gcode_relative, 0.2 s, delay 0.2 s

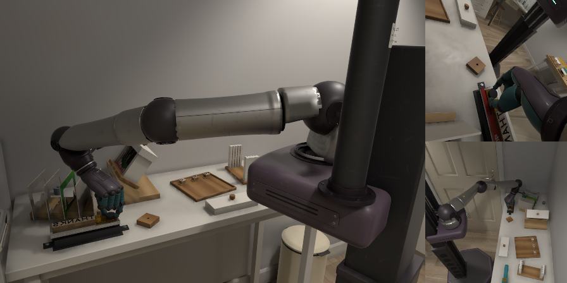R 533 276 64, 0 0 -100, -87 -50 0, 14, tips 15 26 125, 16 65 125, 7 45 63, -10 43 56, -22 42 51. Base. Camera -237 653 533, 67 -68 -29, -70 -71 4

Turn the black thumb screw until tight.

G91 G1 X0.0 Y0.0 Z0.0 A0.0 B0.0 C0.0 S19.2
M100 (index) -1.0 1.0 -0.1
M100 (middle) 0.0 -0.6 5.2
M100 (ring) 0.3 -0.9 3.8
M100 (little) 0.1 -1.5 3.1
